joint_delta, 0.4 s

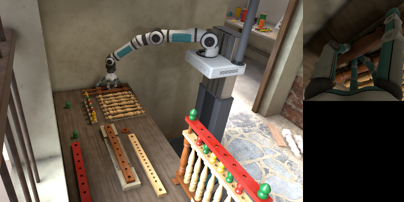R joints 34 88 41 -7 48 -120, 638 -411 25, 0 -10 -99, 0 99 -10, 25, tips 0 -24 146, 102 -33 138, 9 17 145, -8 17 145, -103 -33 137. Torso joints 866. Base. Camera 1078 1321 1004, -37 -77 -52, -92 39 7

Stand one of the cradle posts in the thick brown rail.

R499492511499496503485t500534477i492502505m492475485r508475484l510503506
